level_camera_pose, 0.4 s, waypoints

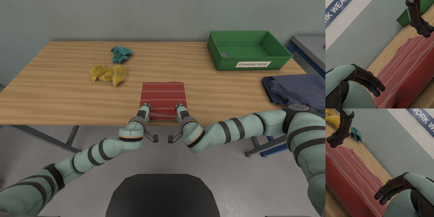R 73 502 296, -5 91 42, -11 -42 90, 36, tips 13 14 104, 18 63 105, 3 63 105. L -71 504 299, 4 91 42, -11 42 -90, 37, tips 13 -13 105, 17 -63 105, 3 -63 105. Base. Head 0 48. Camera 535, 0 84 55, 100 0 0
R518626324495591542489458590036t500500500i500500500m500500500 L482626325504591542489542410037t500500500i500500500m500500500 B500500500 E500500

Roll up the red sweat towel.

R518626323495591542489458590025t500506500i500495500m500495500 L482626324505591542490542410023t500493500i500509500m500508500
